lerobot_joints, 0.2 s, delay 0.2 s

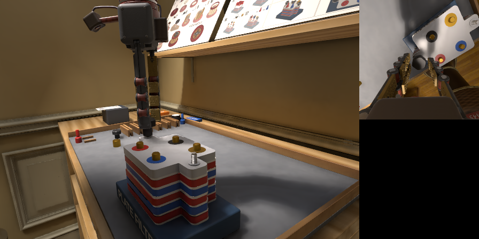R joints -11 14 44 106 -1 16 35, 448 78 173, -1 -1 -100, -40 -92 1, 40. Torso joints 426. Camera 350 -313 252, 38 90 -23, 92 -39 -4
{"j1.pos": -10.6, "j2.pos": 14.0, "j3.pos": 44.1, "j4.pos": 105.7, "j5.pos": -0.8, "j6.pos": 16.4, "j7.pos": 34.9, "grip.pos": 30, "t1.pos": 426.3}

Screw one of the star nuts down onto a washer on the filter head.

{"j1.pos": -10.5, "j2.pos": 14.2, "j3.pos": 43.7, "j4.pos": 105.9, "j5.pos": -0.2, "j6.pos": 16.3, "j7.pos": -21.9, "grip.pos": 30, "t1.pos": 426.3}
